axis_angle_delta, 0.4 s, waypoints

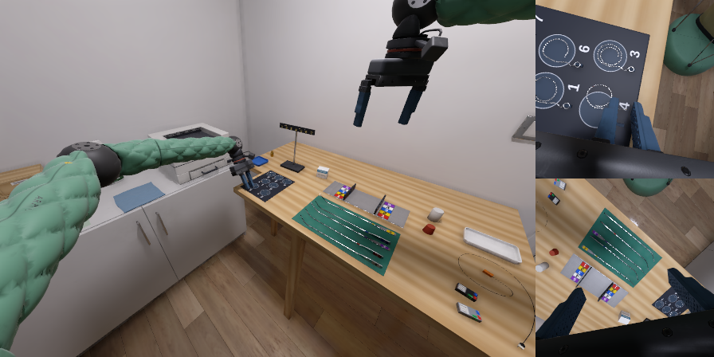R 536 -353 416, 0 0 -100, 0 100 0, 110. L 882 -42 24, -39 -30 -87, -61 79 0, 18. Camera 151 -18 527, 83 -13 -54, -16 -99 0

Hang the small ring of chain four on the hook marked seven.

right position: 0.0 0.0 0.0; rotation: -0.80 -0.59 -0.10 0.1
left position: 0.0 0.1 -0.4; rotation: -0.62 0.78 0.06 19.3
